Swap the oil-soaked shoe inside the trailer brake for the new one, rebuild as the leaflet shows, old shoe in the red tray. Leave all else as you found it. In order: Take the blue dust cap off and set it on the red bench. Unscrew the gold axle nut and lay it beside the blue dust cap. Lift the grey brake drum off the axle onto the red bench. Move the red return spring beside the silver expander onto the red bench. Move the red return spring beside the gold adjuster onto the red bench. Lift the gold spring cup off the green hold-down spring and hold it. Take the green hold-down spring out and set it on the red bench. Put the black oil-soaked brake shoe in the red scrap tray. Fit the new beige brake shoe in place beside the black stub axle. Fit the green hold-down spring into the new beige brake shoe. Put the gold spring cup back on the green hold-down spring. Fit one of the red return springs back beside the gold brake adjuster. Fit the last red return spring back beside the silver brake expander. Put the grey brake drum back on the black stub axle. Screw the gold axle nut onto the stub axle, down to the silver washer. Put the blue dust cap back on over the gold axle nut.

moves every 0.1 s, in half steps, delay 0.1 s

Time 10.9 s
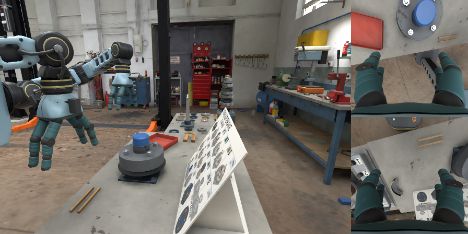C515 R438547348500600500534500594112t519434631i519566631m481566631r481434631e382504296 L446539442497599490468489406112t519566631i519434631m481434631r481566631e385507484

L483550445477516509500e531580500
L485544420478524508500e544582487
Re500500503 L487534399483532504500e561574473
Re500500503 L487520383489540501500e574562460
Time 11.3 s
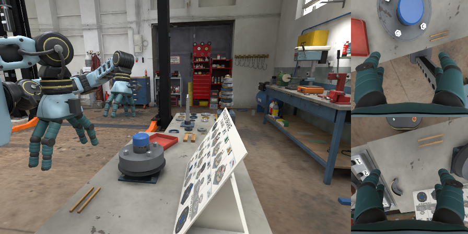C515 R438547348500600500534500594112t519434631i519566631m481566631r481434631e382504296 L444547434492597478461477411112t519566631i519434631m481434631r481566631e387519485

L486506372495544496500e583542449
L481494368504548493500e589518439
L479484374509548489500e585496435
Re500498503 L476476387514546486500e577478434
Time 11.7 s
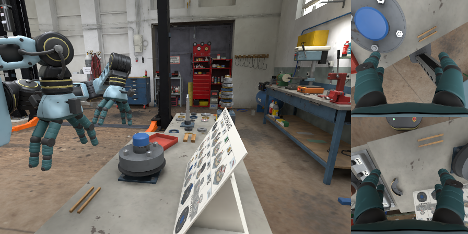C515 R438547348500600500534500594112t519434631i519566631m481566631r481434631e382504296 L442549415488597479442476422112t519566631i519434631m481434631r481566631e399527478

Re500500503 L473472403517542483500e565464437
L475472420521536481500e554456441
L477474437521530481500e542450449
L483478452520524482500e531456459
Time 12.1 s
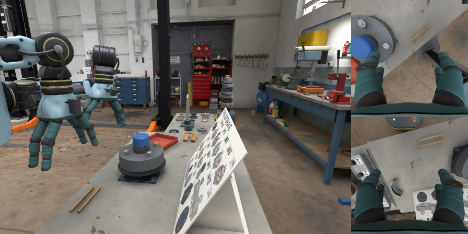C515 R438547348500600500534500594112t519434631i519566631m481566631r481434631e382503296 L438545400493599491424488436112t519566631i519434631m481434631r481566631e410523468

L485484467514518486500e521466468
L491488480510512490500e513474477
hold
hold
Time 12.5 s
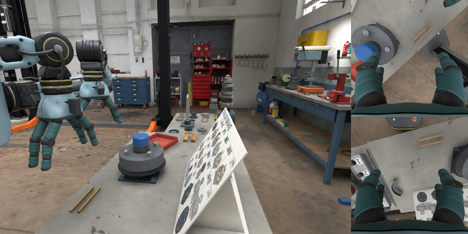C515 R438547348500600500534500594112t519434631i519566631m481566631r481434631e382503296 L437543395499600500418499443112t519566631i519434631m481434631r481566631e415517463

L497498497
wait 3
L496498499
L494498498
hold
L494498498
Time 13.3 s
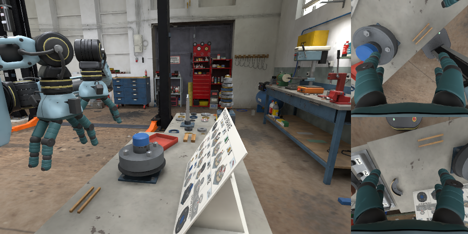C515 R438547348500600500534500594112t519434631i519566631m481566631r481434631e382503296 L437543395500600500417500444112t519566631i519434631m481434631r481566631e415516462

hold
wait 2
R496494499 L497494497
R496482499e502488501 L497482497e501484498
R496464499e502468501 L497462497e501466498
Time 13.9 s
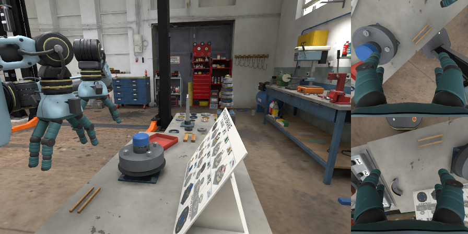C515 R438547348500600500534500594112t519434631i519566631m481566631r481434631e382503296 L436543395500600500417500444112t519566631i519434631m481434631r481566631e415516462

R497446497e502450501 L497444500e501448498
R496436499e500440503 L496434499e501440498
R496436499e500440503 L496436499e501440498
R496446499e502446501 L497446497e500444500
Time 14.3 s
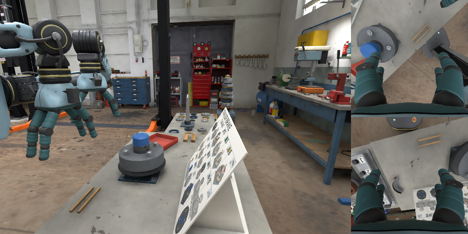C515 R438540348500600500534500594112t519434631i519566631m481566631r481434631e382497296 L436536395500600500417500444112t519566631i519434631m481434631r481566631e415510462

R498464499 L498466499
hold
hold
hold
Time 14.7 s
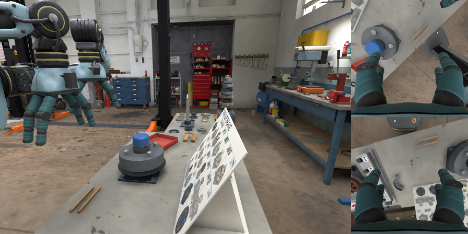C515 R438533348500600500534500594112t519434631i519566631m481566631r481434631e382490296 L436529395500600500417500444112t519566631i519434631m481434631r481566631e415503462

R496498499
hold
hold
hold
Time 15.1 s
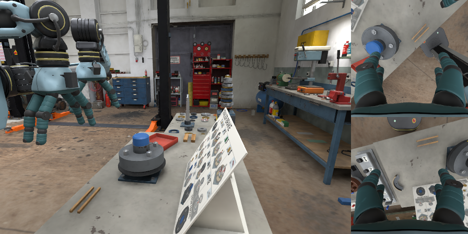C515 R438533348500600500534500594112t519434631i519566631m481566631r481434631e382490296 L436529395500600500417500444112t519566631i519434631m481434631r481566631e415503462

B502504501
B505511504
B509520506
B512528509
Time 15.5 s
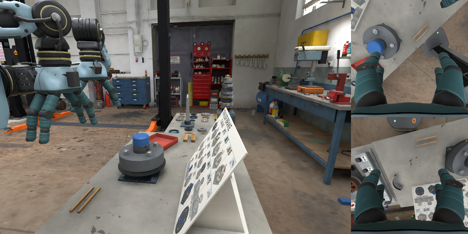C515 R439533350500600500534500594112t519434631i519566631m481566631r481434631e384490298 L438529397500600500418500443112t519566631i519434631m481434631r481566631e416503464

B516537512
B519544515
B522550516
B524555518
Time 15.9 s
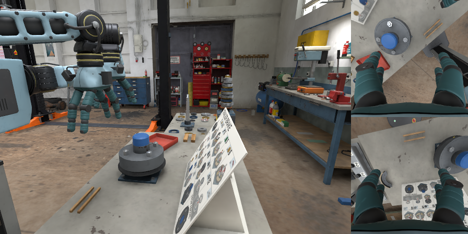C515 R452533367500600500530500595112t519434631i519566631m481566631r481434631e397490311 L449529414500600500420500440112t519566631i519434631m481434631r481566631e424503478

B526560519
B527562520
B528564520
B527564521
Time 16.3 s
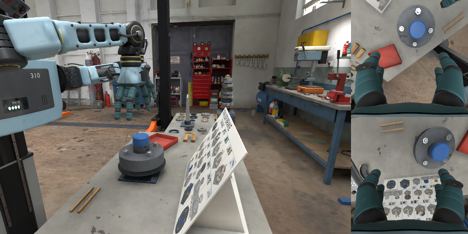C515 R471533394500600500525500597112t519434631i519566631m481566631r481434631e418490334 L465529441500600500423500436112t519566631i519434631m481434631r481566631e436503502

B527563521
B526560520
B525557518
B523552516
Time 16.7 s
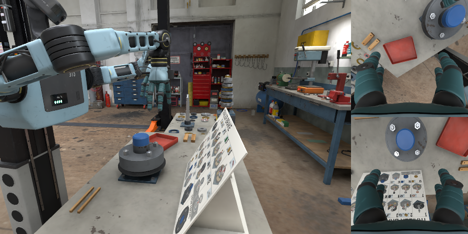C515 R489533424500600499519501598112t519434631i519566631m481566631r481434631e439490361 L480529470500600500427500432112t519566631i519434631m481434631r481566631e447503529

B520547515
B517540513
B514532511
B511523508
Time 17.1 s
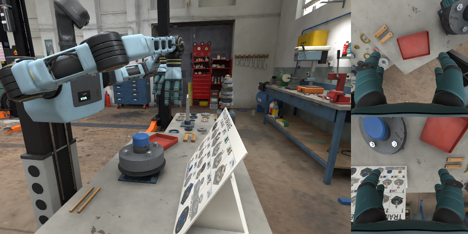C515 R500533445500600499515501599112t519434631i519566631m481566631r481434631e454490381 L490529491500600500430500429112t519566631i519434631m481434631r481566631e455502550

B507515505
hold
hold
hold
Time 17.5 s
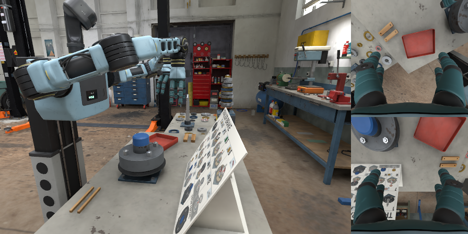C515 R504533451500600499514501599112t519434631i519566631m481566631r481434631e459490389 L492529497500600500431500428112t519566631i519434631m481434631r481566631e457502558

hold
hold
hold
R496502473 L490502474500530500500t500488500i500512500m500512500r500488500e509486489
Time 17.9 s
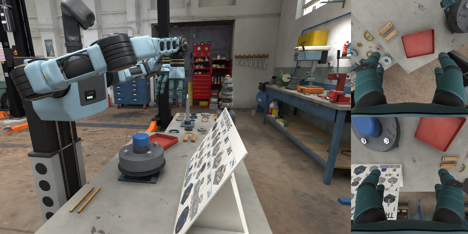C515 R503533451500600500514500599112t519434631i519566631m481566631r481434631e459490389 L492529496500600500431500428112t519566631i519434631m481434631r481566631e457503558

R490502440 L479504444500560500500e521484478
R486504400 L467506414500594500500t500489500i500511500m500511500r500489500e534474458
R485508374 L461510396500614500500t500490499i500510499m500510499r500490499e542476449
R483510360 L461512390500626500500t500489500i500511500m500511500r500489500e548482438
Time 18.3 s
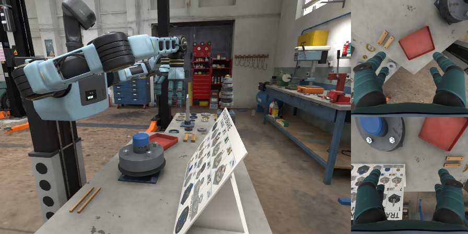C515 R502534442500600500514500599112t519434631i519566631m481566631r481434631e459490382 L489530489500600500412500453092t519554631i519445631m481445631r481554631e460500555

R482510355 L459516389498632499500t500489500i500511500m500511500r500489500e551490428
R482510355 L459518389498634499500t500495501
R482510355 L458518388498634499500t500484499i500526498m500526498r500475498
R481510353 L459520386499634502500t500495500i500508500m500508500r500492500
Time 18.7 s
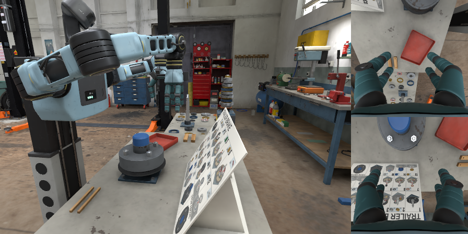C515 R500535420500600500514500599112t519434631i519566631m481566631r481434631e454492363 L484532471501600500402500521070t519543632i519456631m481456631r481544631e467498545

R483510351e437518404 L457522385499634502500t500482497i500526495m500526495r500474495e542492405
R483510351e433516411 L457524385499634502500t500507500i500490500m500490500r500510500e534488401
R481510353e431516420 L458526388498634499500e528492399
R482510355e430518427 L459528389498634499500e525506394
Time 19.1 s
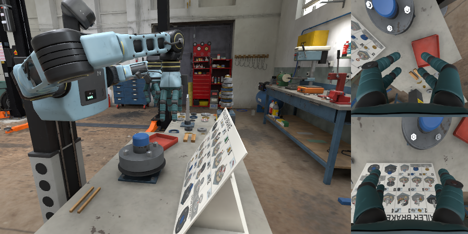C515 R498537397500600500514500599112t519434631i519566631m481566631r481434631e444495347 L478536453500600500440500580046t519533631i519471630m481471630r481529630e474497530

R482512355e430520434 L459532389497634500500e520518390
R483512357e430520443 L459538389499634502500r500503500e515520391
R483510360e434520451 L459546389499632502500
R485508376e445516463 L461558396498626499500
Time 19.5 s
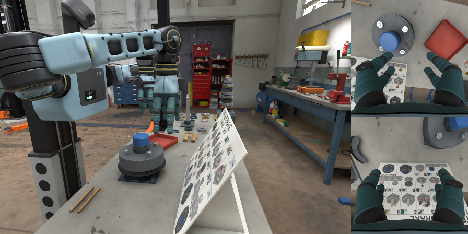C515 R495539375500600501514499599112t519434631i519566631m481566631r481434631e433498336 L472541436500600501508499600067t519542631i519459631m481459631r481542631e478499513

R486506400e459510474 L464568408498612499500
R490504437 L475570438498580499500
L485560467497546500500
L493540489497520500500
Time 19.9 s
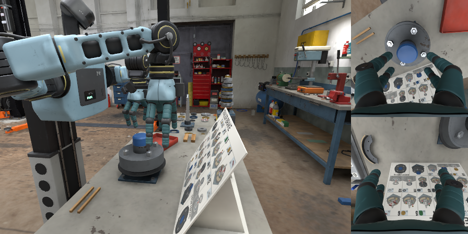C515 R494540359500600501514499599112t519434631i519566631m481566631r481434631e425500330 L467551422500600501560499580067t519542631i519458631m481458631r481542631e478503498

hold
L499508502498502499500
R497498500
hold
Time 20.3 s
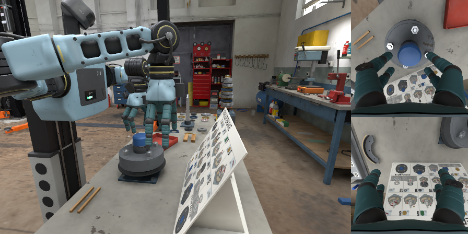C515 R494540359500600500514500599112t519434631i519566631m481566631r481434631e424500330 L466555421500600500565500576067t519542631i519458631m481458631r481542631e478506496

hold
hold
hold
hold
hold
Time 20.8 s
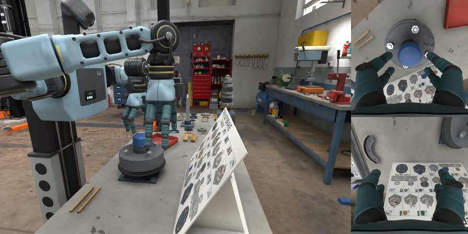C515 R494540358500600500514500599112t519434631i519566631m481566631r481434631e424500330 L466555421500600500565500576067t519542631i519458631m481458631r481542631e478506496

hold
hold
R497498503 L499498504
R496496505 L499498507
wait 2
L497500503
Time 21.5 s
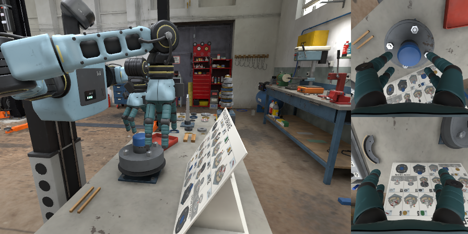C515 R493540359500600500514500599112t519434631i519566631m481566631r481434631e424500330 L467555421500600500565500576067t519542631i519458631m481458631r481542631e478506497

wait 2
L499520502
L499540502
L499558502
L499562502t500495500i500505500m500505500r500495500
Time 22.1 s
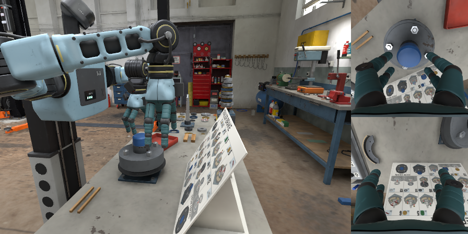C515 R493540359500600500514500599112t519434631i519566631m481566631r481434631e424500330 L467557421500600500565500576067t519542631i519458631m481458631r481542631e478507497

L499554502
L499540502t500495500i500505500m500505500r500495500
L499524502t500495500i500505500m500505500r500495500
Lt500495500i500505500m500505500r500495500
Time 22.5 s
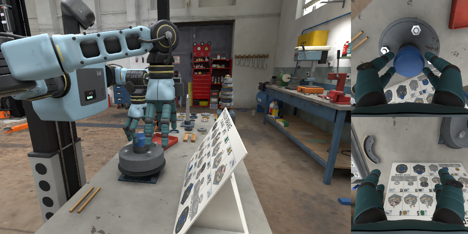C515 R493540359500600500514500599112t519434631i519566631m481566631r481434631e424500330 L467566421500600500565500576059t519537631i519462631m481462631r481538631e478511497

Lt500495500i500505500m500505500r500495500
Lt500498500i500499500m500499500r500495500
L497500503t500493499i500511499m500511499r500489499
Lt500479495i500532491m500532491r500469491
Lt500468488i500549478m500549478r500454478
Lt500466486i500551474m500552474r500450474
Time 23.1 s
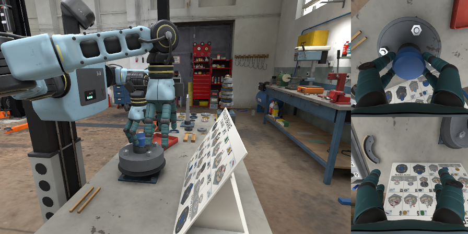C515 R493540359500600500514500599112t519434631i519566631m481566631r481434631e424500330 L467568421500600500565500576049t519532631i519466631m481466631r481532631e478512497

L497496503
L497476503
L499450504i500550474
L505426509500506500500
L518424522500516500500
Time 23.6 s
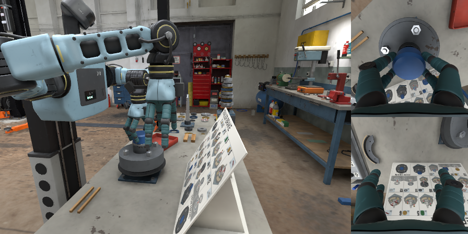C515 R493540359500600500514500599112t519434631i519566631m481566631r481434631e424500330 L467564421500600500565500576047t520530630i519467631m481467631r481531631e478511497

L546450548500538500500
L574482577500558500500
L593516595500574500500e503508591
L601540604501580498500
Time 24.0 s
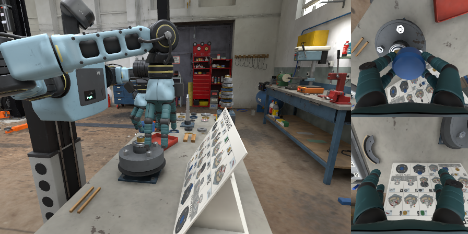C515 R493540359500600500514500599112t519434631i519566631m481566631r481434631e424500330 L474557428500600499579501562047t520530630i519467631m481467631r481531631e479508503

L598560601501580498500
L595572596501578498500
L590588592501572498500
L584598587501568498500
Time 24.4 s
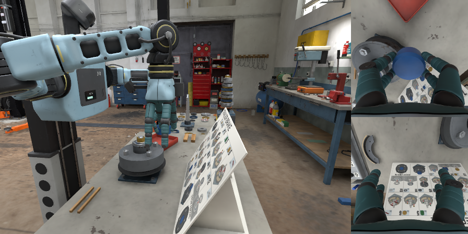C515 R493540359500600500514500599112t519434631i519566631m481566631r481434631e424500330 L490565443499600499597501524047t520530630i519467631m481467631r481531631e478511518

L575614579501560498500
L563622568501552498500e486544533
L548630552500540497500e489546517
L532626537500528497500e492544504
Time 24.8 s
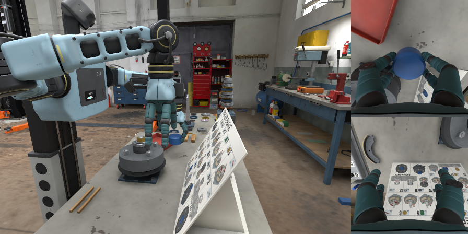C515 R493540359500600500514500599112t519434631i519566631m481566631r481434631e424500330 L502583455499600500600501492047t520530630i519467631m481467631r481531631e476518526

L516602521500516497500
L507574511
L502542504
hold
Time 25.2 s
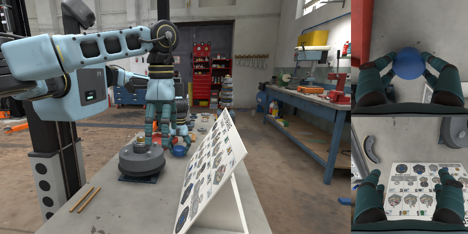C515 R493540359500600500514500599112t519434631i519566631m481566631r481434631e424500330 L505598458500600500599500483047t520530630i519467631m481467631r481531631e475524527

hold
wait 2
Lt499475492i501541483m501541483r501461483
Lt500491498i500515497m500515497r500486497
Lt500501500i500499500m500499500r500501500
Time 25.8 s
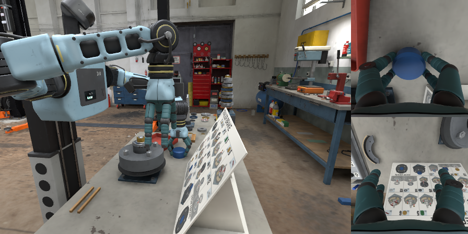C515 R493540359500600500514500599112t519434631i519566631m481566631r481434631e424500330 L505600458500600500598500483048t520531630i519467631m481466631r481532631e475525526

Lt500503500i500497500m500497500r500503500
Lt500504500i500495500m500495500r500505500
Lt499509500i500492500m500492500r500509500
Lt499510501m500492500
Lt499506501i500497500m500497500r500505500
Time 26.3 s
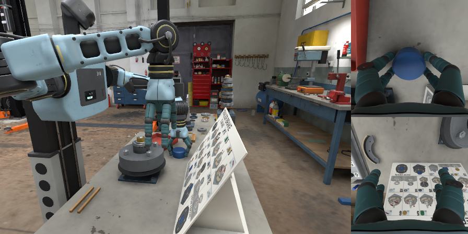C515 R493540359500600500514500599112t519434631i519566631m481566631r481434631e424500330 L505600458500600500598500483058t520536630i519462631m481461631r481537631e475526526

Lt499501501r500501500
Li500501500
L497494500
L499472502m500501500
L496444499500502500500
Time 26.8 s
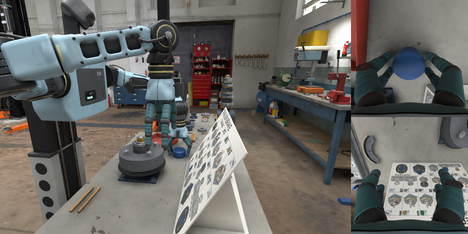C515 R493540359500600500514500599112t519434631i519566631m481566631r481434631e424500330 L505600458500600500598500483066t518541631i519458631m481458631r481541631e475525526

L488412493500508500500
L474390478500516500500t500494500i500506500m500506500r500494500
L456382462500526500500t500488500i500512500m500512500r500488500
L439386445500536500500i500512500m500512500r500488500
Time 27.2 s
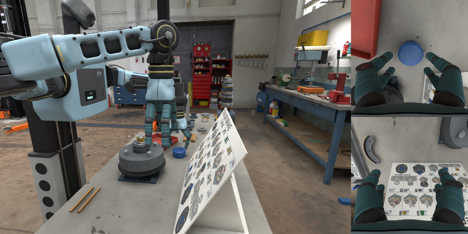C515 R493540359500600500514500599112t519434631i519566631m481566631r481434631e424500330 L503587456501600500598499478062t518538631i519461631m481461631r481539631e475521527

L425398431502546501500t500488500i500512500m500512500r500488500e516454456
L417408421500552503500t500489500i500512500m500512500r500488500
L411418416502556501500t500491498i500513498m500513498r500487498
L406424413499558502500t500496500i500504500m500504500r500496500
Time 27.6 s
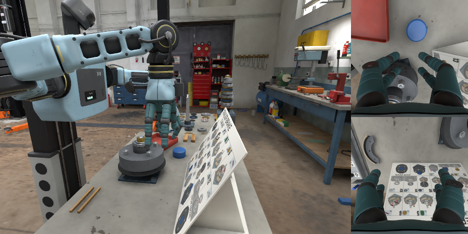C515 R493540359500600500514500599112t519434631i519566631m481566631r481434631e424501330 L492571446500600500590500456033t518524631i519475631m481475631r481525631e478514522

L403430410500560500500t500492498i500511497m500511497r500489497
L402438409499562502500t500482494i500525490m500525490r500475490
L402450412500562500500t500495498i500508498m500507498r500492498
L408464417499558502500t500506502i500493503m500493503r500507503
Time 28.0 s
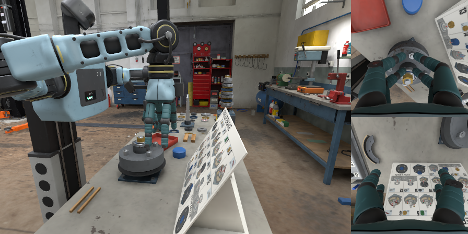C515 R493540359500600500514500599112t519434631i519566631m481566631r481434631e424501330 L478560431500600500571500430004t518511628i519491627m481491627r481509627e479509510

L430486437499544502500i500485505m500486505
L455506460499528502500
L476512483i500495501r500505501
L488510495
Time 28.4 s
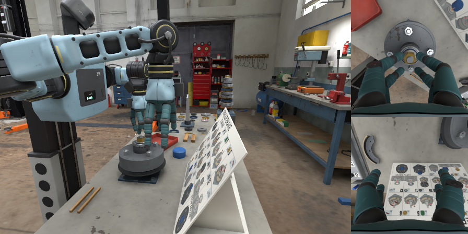C515 R493540359500600500514500599112t519434631i519566631m481566631r481434631e424501330 L467558421500600500553500415024t518520631i519480631m481480631r481520631e478508497

Le500496500
hold
hold
hold
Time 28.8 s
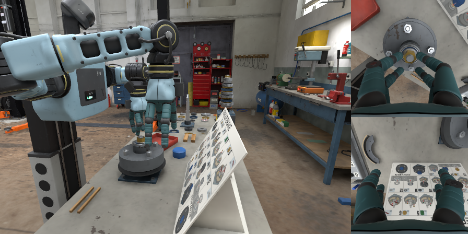C515 R493540359500600500514500599112t519434631i519566631m481566631r481434631e424500330 L466559421500600500552500414025t518521631i519479631m481479631r481521631e478508496

hold
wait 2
L500510503500474500500
L499520502500452500500
L500530500500440500500
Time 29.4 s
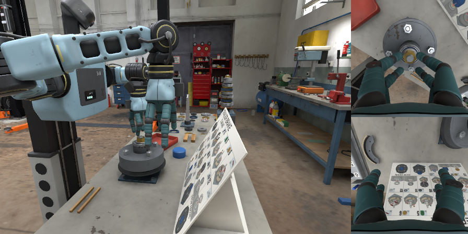C515 R493540359500600500514500599112t519434631i519566631m481566631r481434631e424500330 L467559421500600500553500415025t518521631i519479631m481479631r481521631e478508497

L500532500500444500500t500495500i500504500m500504500r500495500
L499532502500460500500
L497528503t500495500i500504500m500504500r500495500
Lt500495500i500504500m500504500r500495500
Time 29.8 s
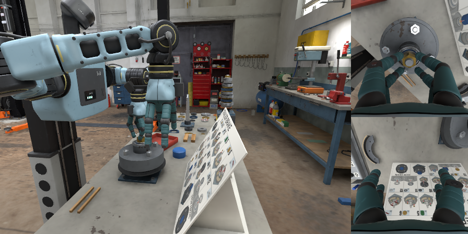C515 R493540359500600500514500599112t519434631i519566631m481566631r481434631e424500330 L467564421500600500576500435020t518517631i519482631m481482631r481518631e478511496

Lt500495500i500504500m500504500r500495500
Lt500495500i500504500m500504500r500495500
L499500502t500494500i500504500m500504500r500495500
Lt500499500i500504500m500504500r500495500
